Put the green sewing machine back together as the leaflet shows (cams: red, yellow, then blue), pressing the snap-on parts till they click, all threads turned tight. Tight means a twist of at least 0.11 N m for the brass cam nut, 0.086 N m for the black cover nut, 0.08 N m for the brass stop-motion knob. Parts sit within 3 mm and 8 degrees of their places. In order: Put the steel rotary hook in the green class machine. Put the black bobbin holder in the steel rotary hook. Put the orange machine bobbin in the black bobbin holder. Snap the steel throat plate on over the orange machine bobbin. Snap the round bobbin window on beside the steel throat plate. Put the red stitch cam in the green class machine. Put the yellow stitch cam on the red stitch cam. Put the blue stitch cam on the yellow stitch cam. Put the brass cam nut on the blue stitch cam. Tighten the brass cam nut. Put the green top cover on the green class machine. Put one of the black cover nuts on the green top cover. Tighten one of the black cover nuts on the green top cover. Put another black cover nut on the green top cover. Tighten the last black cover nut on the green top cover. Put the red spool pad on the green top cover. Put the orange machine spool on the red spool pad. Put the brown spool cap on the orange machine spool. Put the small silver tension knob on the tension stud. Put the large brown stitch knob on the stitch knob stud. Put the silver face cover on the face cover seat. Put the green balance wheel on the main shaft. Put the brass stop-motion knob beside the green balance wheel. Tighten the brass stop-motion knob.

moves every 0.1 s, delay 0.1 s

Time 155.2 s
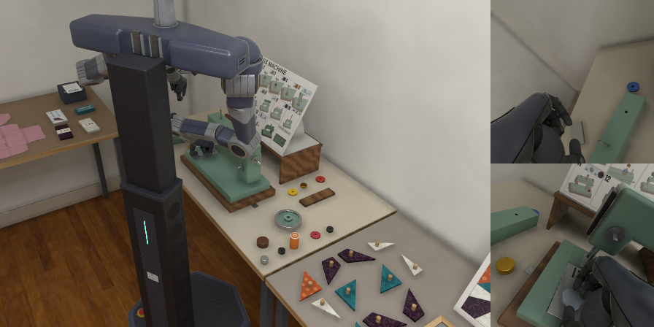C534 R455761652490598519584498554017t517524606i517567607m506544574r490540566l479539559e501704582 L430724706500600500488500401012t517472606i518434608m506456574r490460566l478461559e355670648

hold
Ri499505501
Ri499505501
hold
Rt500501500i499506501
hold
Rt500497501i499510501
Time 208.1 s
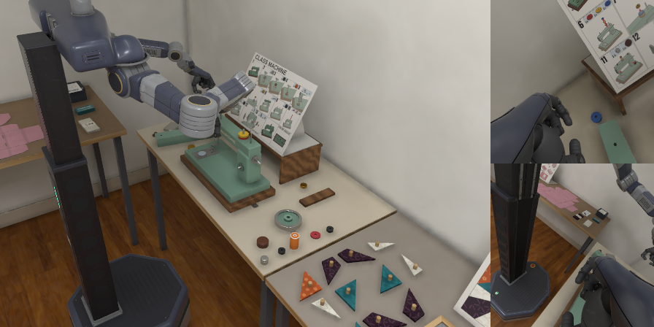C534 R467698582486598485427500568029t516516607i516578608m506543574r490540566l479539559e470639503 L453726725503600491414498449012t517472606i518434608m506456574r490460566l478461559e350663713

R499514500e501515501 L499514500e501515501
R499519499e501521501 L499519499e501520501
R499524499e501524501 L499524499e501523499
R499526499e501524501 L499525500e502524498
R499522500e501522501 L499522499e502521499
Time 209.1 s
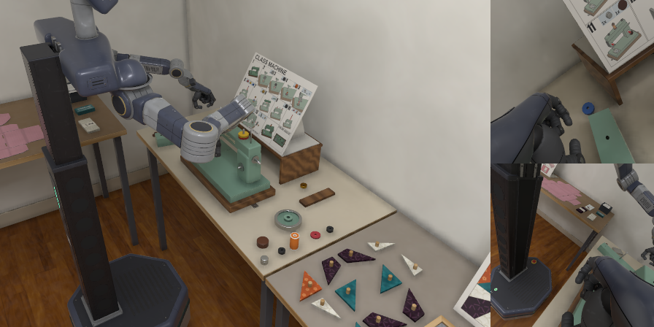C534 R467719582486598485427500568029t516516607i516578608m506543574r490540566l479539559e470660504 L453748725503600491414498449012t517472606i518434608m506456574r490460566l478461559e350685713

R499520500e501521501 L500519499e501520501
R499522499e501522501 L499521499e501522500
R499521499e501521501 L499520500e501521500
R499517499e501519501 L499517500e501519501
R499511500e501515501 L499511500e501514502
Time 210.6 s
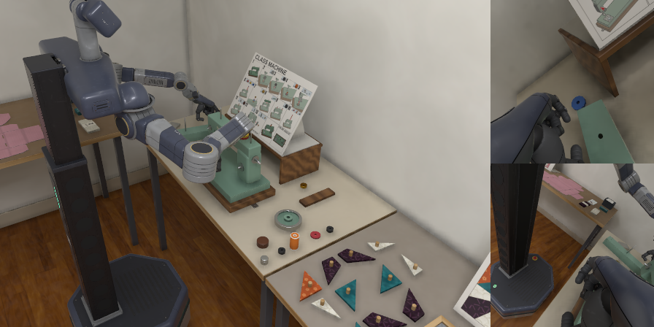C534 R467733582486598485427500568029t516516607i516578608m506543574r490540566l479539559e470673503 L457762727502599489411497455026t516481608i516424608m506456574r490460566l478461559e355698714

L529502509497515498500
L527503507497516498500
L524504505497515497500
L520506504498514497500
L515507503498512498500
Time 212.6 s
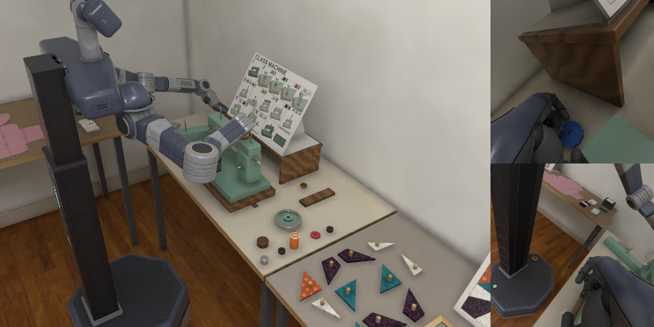C534 R467733582486598485427500568029t516516607i516578608m506543574r490540566l479539559e469673503 L478778732501598479400500496030t516484607i516422608m506456574r490460566l478461559e390705703

hold
Lt500501500
hold
Lt500497500i500503500
L498502498t500498500i500501500m500500499
Lt500496499i500503499m500500497r500500497l501500498
Lt501494499i501504499
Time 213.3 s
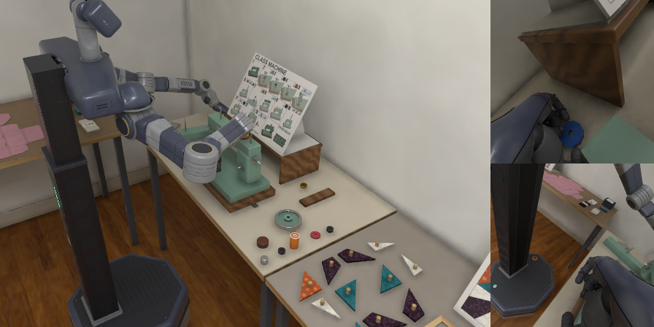C534 R467733582486598485427500568029t516516607i516578608m506543574r490540566l479539559e470673503 L477778732501598479400500496028t516483607i516424608m506456574r490460566l478461559e390705703

Lt500495499m500500497r500500497l501500497
Li500503499m500500497r500500497
Lt500497500i500502500m500500497r500500497l500500498
Lm500500497r500500497l500500498
Li500502500m500500497r500500497l500500498
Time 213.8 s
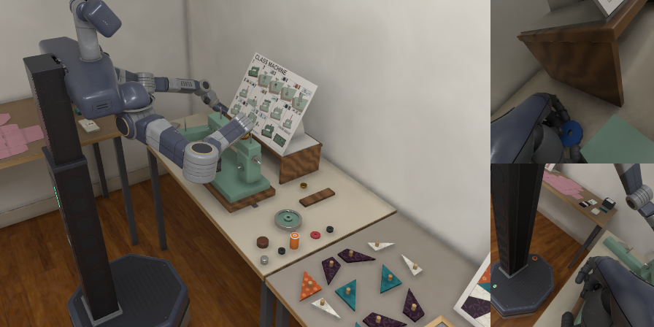C534 R467733582486598485427500568029t516516607i516578608m506543574r490540566l479539559e469673503 L477778732501598479400500496022t516479606i517427607m506456569r490460561l479461555e390705703

Lt500496500i500504499m500500497r500499498l500499498
R501500497 L499499499m500500497r500499498
R504500493 L499497499l500499499
R508499486 L499492499r500499499l500499499e497495504
R511499481 L498486499i500502500
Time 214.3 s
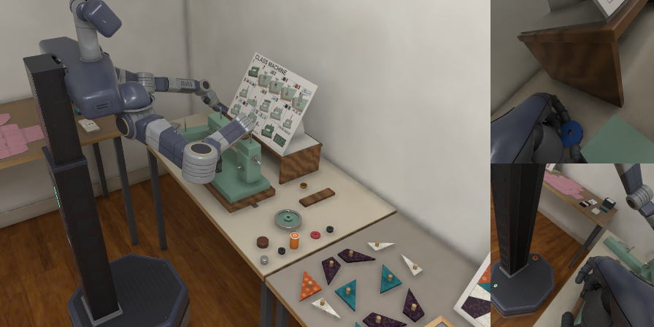C534 R468733580486598485427500568029t516516607i516578608m506543574r490540566l479539559e468673502 L478777732501598479400500496021t516478606i517428607m506456565r490459558l479459553e389704704

R512499479 L496479497t500498500m500500502r499499501l500500501
R511500479e494497495 L495472495500502500500
R508500484 L491465491499503500500t501498499m500500502r500500502
R505500491 L488460485499504500500m500500502l501501501
R502499496 L484460479499505500500e472487514
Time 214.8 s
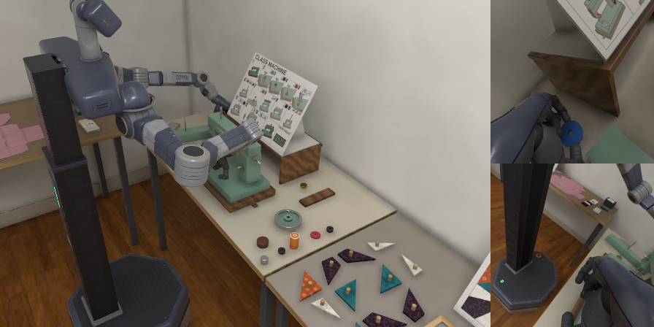C534 R474733570486598485427500568029t516516607i516578608m506543574r490540566l479539559e464673498 L475763729500598479400500499021t517478606i517427608m506456567r490458560l478459554e378700710

L481461474499505500500e471487512
L479463470499505500500e472488509
L480465468499505500500t500497500i501503499m500500499e475488507
L481467465499505500500i501504499r500500499l500499499e479488506
L482469463499505500500t500496499m500500498r500499498
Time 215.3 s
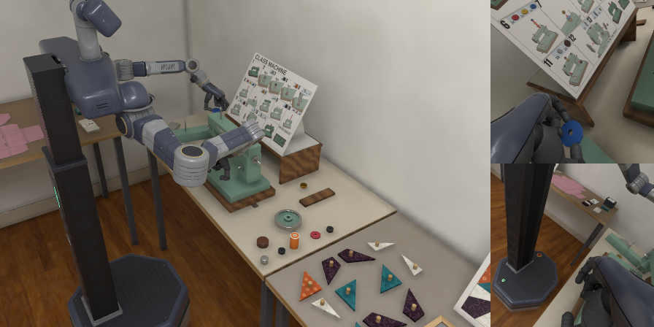C534 R475732569486598485427500568029t516516607i516578608m506543574r490540566l479539559e464673498 L466744715499598479400500507021t517478606i517427608m506456568r490459560l479460554e364694715

L483470461499505500500m500500498l500499498
L485472459499505500500i500504499
L487473458499505500500r499500499e495488503
L490474457499506500500e500485504
L493476455499505500500
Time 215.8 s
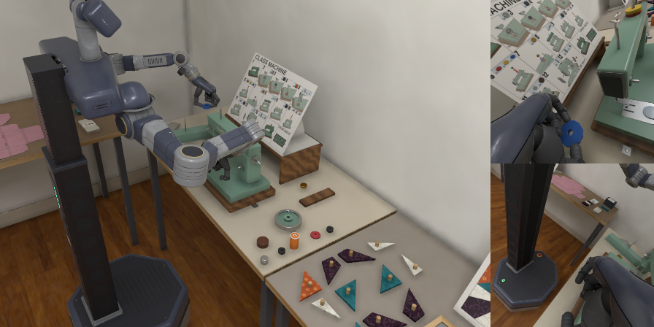C534 R475732569486598485427500568029t516516607i516578608m506543574r490540566l479539559e464673498 L457728693497598479401501516021t517478606i517428608m506456565r490458558l479459552e356688717

L497477454499505500500
L501478454500505500500
L505480453500505500500e525484502
L509482453500505500500m500499499e532483500
L513484454500505500500i500503499e538484497
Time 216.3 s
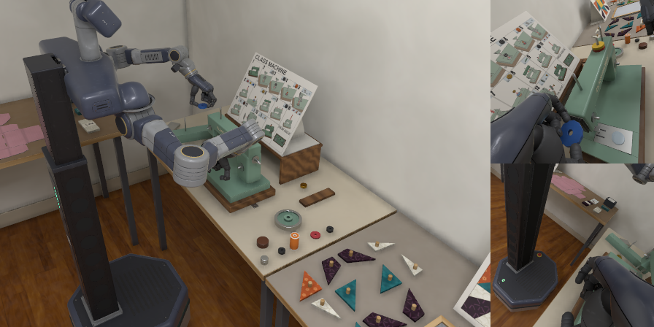C534 R475732569486598485427500568029t516516607i516578608m506543574r490540566l479539559e464673498 L457716668495598479403501526021t517478606i517428608m506456565r490458558l478459552e364680719

L518486455499505500500t500497499i500502499m500500501r500500501l500500501e544487492
L522488457499505500500m500501502r500500502l500501502e545488489
L526491458500505499500m500501503
L529492460500504499500t500498500
L532494462500504500500
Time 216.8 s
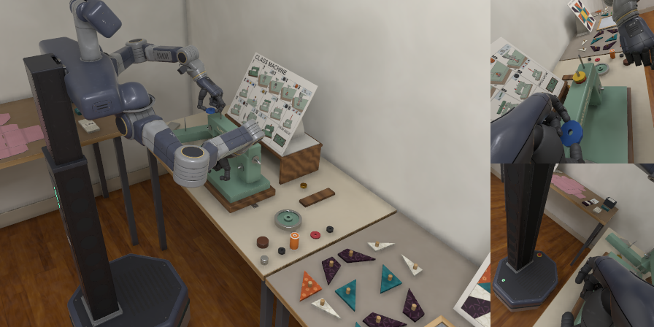C534 R475733569486598485427500568029t516516607i516578608m506543574r490540566l479539559e464673498 L468709643493598479406500535021t517478606i517427607m506456567r490458560l478460554e388672714

L534497464500505500500e545493472
L536500467501505499500t500497499i500503499
L537502470501504499500t500496499l501500500
L534505474500503499500i500504499m500500499r500500499
L529506480500503499500i501504499m500500498l501499499e524502473
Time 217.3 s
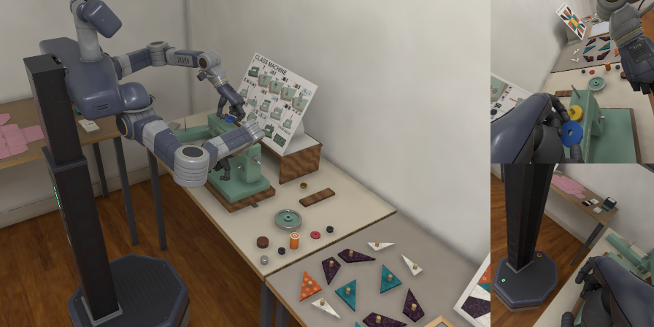C534 R475733569486598485427500568029t516516607i516578608m506543574r490540566l479539559e464673498 L488708624490598481410499543021t516478606i517427607m506456568r490458560l478460554e412670698

L520505487r500500498
L511504493500501499500m500499498l500499498
L504503498l500500499
Lt501498500i500502500m500500501
L499499501r500500501l501501501
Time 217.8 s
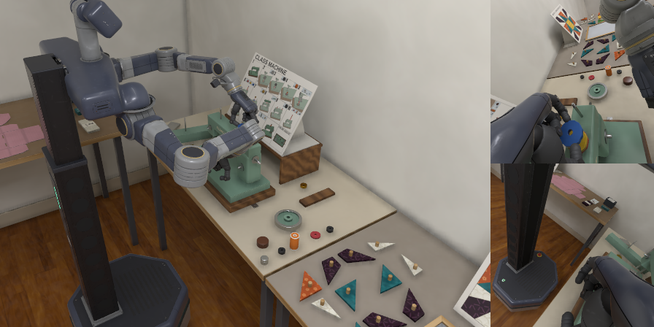C534 R475733569486598485427500568029t516516607i516578608m506543574r490540566l479539559e464673498 L498711617490598482411500546021t516478606i517428607m506455565r490458558l478459552e420671688

Lm500501502r500500502l501501502
Li500503499
hold
hold
L498499501
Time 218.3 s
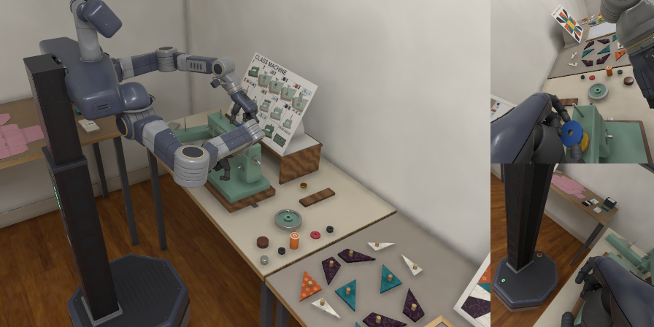C534 R475733569486598485427500568029t516516607i516578608m506543574r490540566l479539559e464673498 L499711617490598481411500546021t517478607i517428607m506456567r490458560l479460554e420671688

hold
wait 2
L499500501
L499501502
L499503502
L499504501
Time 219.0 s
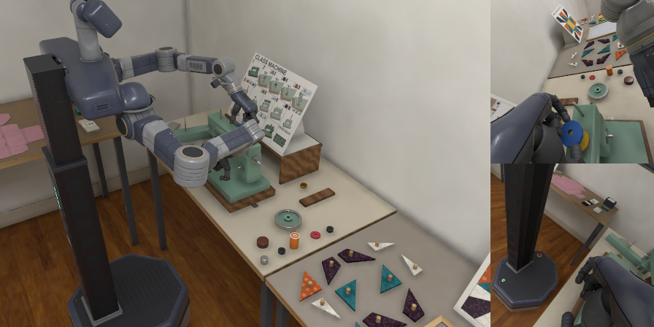C534 R475733569486598485427500568029t516516607i516578608m506543574r490540566l479539559e464673498 L499712617490598481411500546021t517478607i517428607m506456567r490458560l479460554e420672688

L499505501
L498504500
L498503500
hold
hold
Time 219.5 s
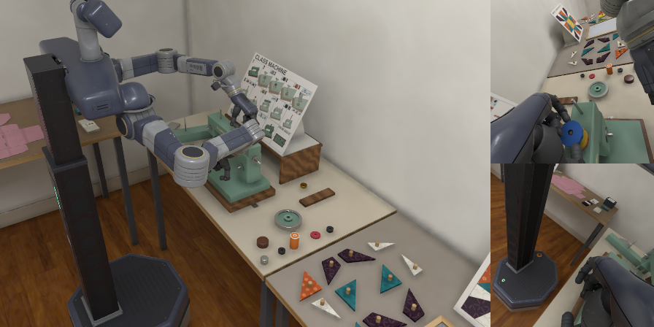C534 R475733569486598485427500568029t516516607i516578608m506543574r490540566l479539559e464673498 L499714617490598481411500546021t517478607i517428607m506456567r490458560l479460554e420673688

hold
L499502501t499497499m500500501
L499504500
L498506500
L498507501
L498505501
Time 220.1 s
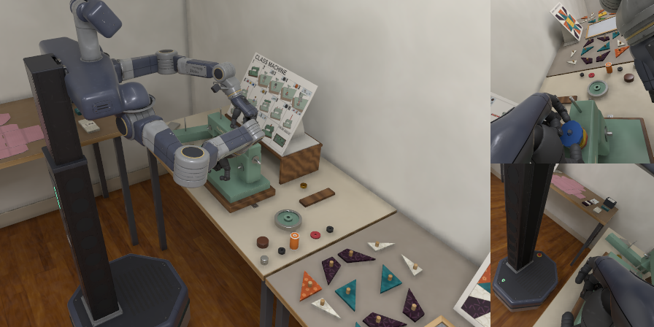C534 R475733569486598485427500568029t516516607i516578608m506543574r490540566l479539559e464673498 L499716617490598481411500546021t516478606i517428607m506456568r490458560l479460554e420674688

L499503501i500502500
Lt500499500i500501500
Lt500501500i500499500
Lt500503500i500498500
Lt499504500i500497500
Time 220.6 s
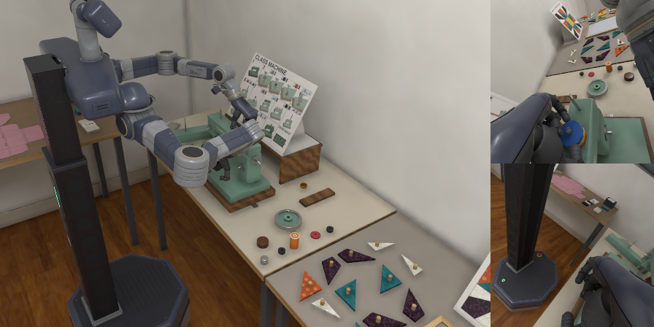C534 R475733569486598485427500568029t516516607i516578608m506543574r490540566l479539559e464673498 L499718618490598482411500546022t516479606i516427608m506456568r490458560l479460554e420675688

Lt499504501i499496500
Lt500503501m500500502r500500502l500500502
L498499499m500500504r500502503
Lm500500505r500501504l500500503
Lr500501503
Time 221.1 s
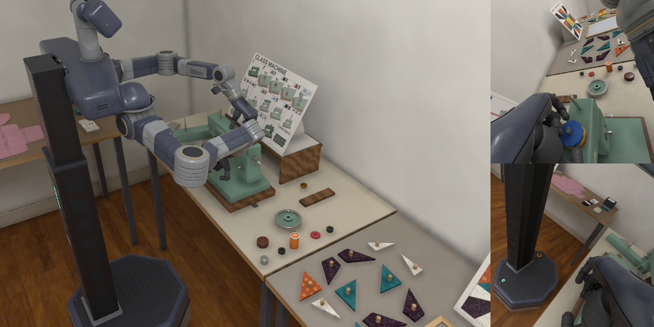C534 R475733569486598485427500568029t516516607i516578608m506543574r490540566l479539559e464673498 L499718618490598481411500546029t516483607i516422608m506457571r490459562l478460556e420675688

Lm500500502l500500502
Lm500500501r500500502
hold
Ll500501501
Rt501498504i500503506m500500505
Rt503491512i501512514m499505523
Rt500482516i503521516m498528544 Ll501500501
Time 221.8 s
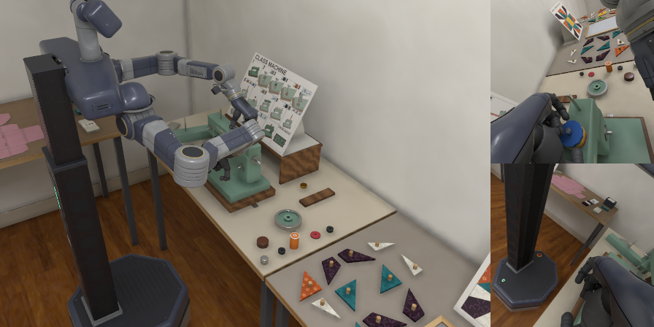C534 R475733569486598485427500568032t516515609i516580611m506543577r490540566l479539559e464673498 L499718617490598481411500546029t516484607i516422608m506457574r490460566l478461559e420675688

Rt497476512i505522510m499552544
Rt499482505i506514503m499555527 Ll501500500
Rt499490500i505506500m502535507
Rt500496499m502517500
hold
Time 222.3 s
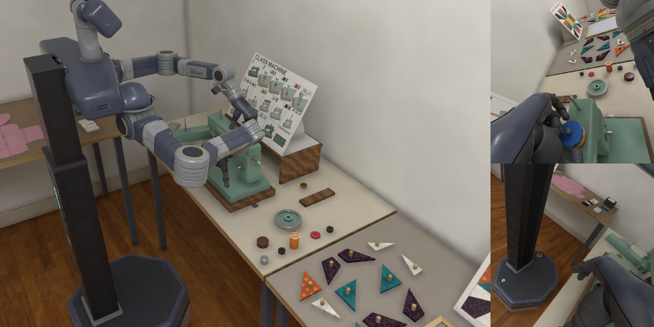C534 R475733569486598485427500568096t516489623i523605625m505601625r490540566l479539559e464673498 L499718617490598481411500546029t516484607i516422608m506457574r490460566l479461560e420675688

Rm501504500
hold
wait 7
R502501501500502499500t500508501i501497500m500497500 L498496501
R506502503500504498500t500516501i501488500m500488500 L498490501
R513505505501507497500t500516501m500488500 L496483505
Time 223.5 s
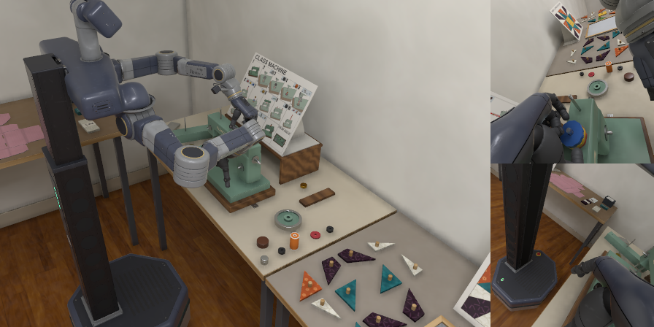C534 R476733570486598485428500570096t515492624i523601626m506605625r490540566l479539559e464673498 L499717618490598481411500546029t516484607i516422608m506457574r490460566l479461559e420675688

R519508507502510495500t500513500i500493499m500488500e501503501 L494477510e495487507
R523510508502513494500t500513500i500492499m500488500e499504499 L489475520501500499500
R527512507502515494500t500508500i500487500m500488500e500507501 L483476528
R529515505503516494500t500508500i500488500m500488500e498509499 L478483536
R529517503503517493500i500495500m500495500 L474491541501501500500
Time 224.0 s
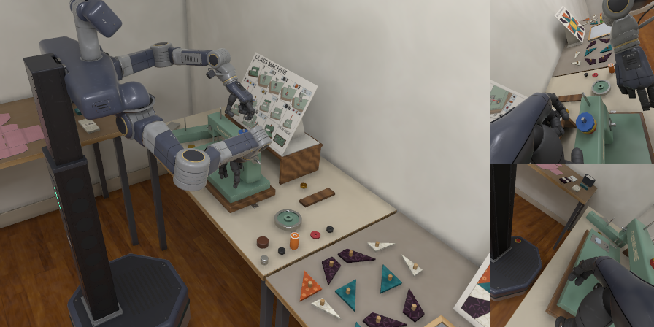C534 R491740573493599492449503586053t515513624i524581625m506582625r490540566l479539559e464676498 L492704630492598482411501546029t516484607i516422608m506457574r490460566l479461559e412669698

R530518502502516494500i500495500m500495500 L473499543
R531517501503516495500t500499500i500499500m500499500 L472503543501500500500e465507526
R531518502503516495500t500503500i500497500m500497500r500500499l500500499 L472508543501500499500e463508524
R531519503503517495500t500502500m500498500r500500501l500500501 L472511543e464511520
R532518506503517496500t500503500i500498500r499500500l500501500 L472513543501501500500e465514516
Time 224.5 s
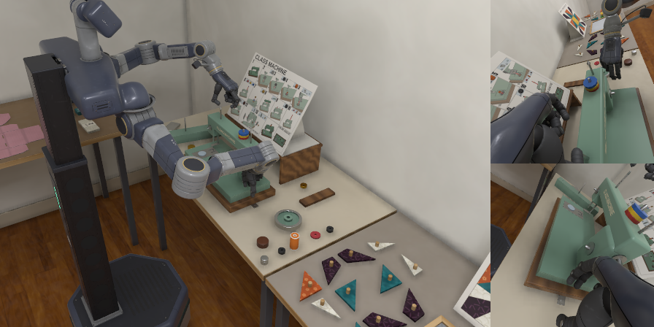C534 R507749575500600497476503597046t515516624i524577625m506578625r490540565l479539559e463682499 L479706652493599484411501546029t516484607i516422608m506457574r490460566l479461559e396672710

R533516508503517496500t500499500i500499500r500500501l500500501 L473514543e465514513
R533513513502517497500t499500500 L473516542501500500500
R532511518502517497500 L473517541
R531507523502517497500e516504518 L473518541501500500500e465515505
R530502527502517498500e519499520 L473518541502500500500e466513503
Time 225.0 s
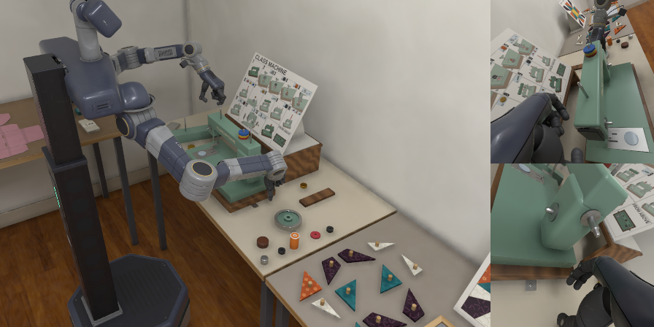C534 R528758583505600501512498599044t515517624i524576625m506577625r490540566l479539560e469689507 L463716677494599486411501547029t516484607i516422608m506457574r490460566l479461559e371683717

R528498531502517499500e521495523 L473519541502500500500e468513501
R527495533502517500500e522492526 L473519541e470513499
R528493534501517500500e523489530 L474519541501500500500e473512497
R528494535501517501500e523488534 L474519541502500499500e475511496
R529497533500517501500 L473517541e477509496
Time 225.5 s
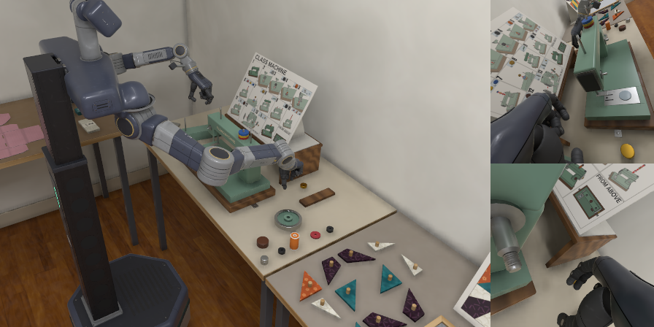C534 R542757599505600502540496592044t515517624i524576625m506577625r490540566l479539560e479686518 L450726698494599488411500547029t516484607i516422608m506457574r490460566l479461559e357689717

R530501531500517502500 L473516540501500500500e481508496
R528506526499515502500 L476514536501499500500e486506496
R524509520499513502500 L480510530e490503497
R517509513499509501500 L485506522502500500500
R510507507500506500500 L490503513
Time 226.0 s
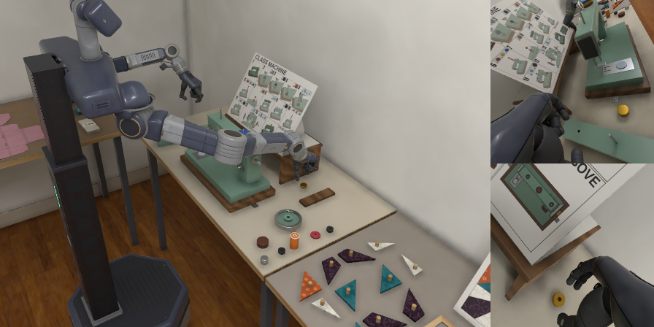C534 R558760613500600500564500577044t515517624i524576625m506577625r490540566l479539560e488684540 L438734718495599490411501546029t516484607i516422608m506457574r490460566l479461559e346693714

R504503503500503500500 L495501505
hold
hold
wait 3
L500499499
hold
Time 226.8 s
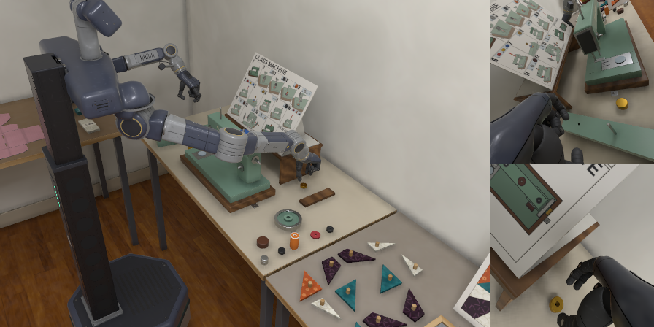C534 R560761615500600500567500574044t515517624i524576625m506577625r490540566l479539560e489685545 L436734720495599491411500546029t516484607i516422608m506457574r490460566l479461559e345693714

hold
hold
R499504499
R499509499
R499515499
R499519498
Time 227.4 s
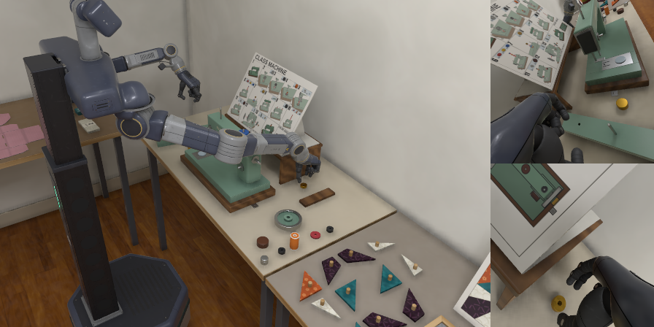C534 R560764615500600500567500575044t515517624i524576625m506577625r490540566l479539560e488686546 L436734720495599491411500546029t516484607i516422608m506457574r490460566l479461559e345693714

R498519498
R499515499
R499509499
R498505499
hold
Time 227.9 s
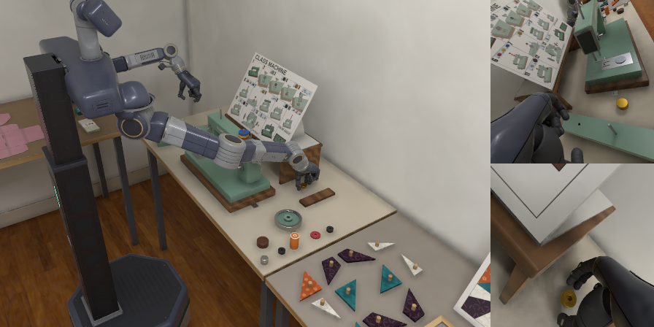C534 R559773614500600500567500574044t515517624i524576625m506577625r490540566l479539560e487693548 L436734720495599491411500546029t516484607i516422608m506457574r490460566l479461559e345693714

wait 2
Rt500505500i500495500m500495500
R500498500
Ri500495500m500495500
Rt500501500i500499500m500499500
Rt501505499i500498499m500497499r500500499l500500499
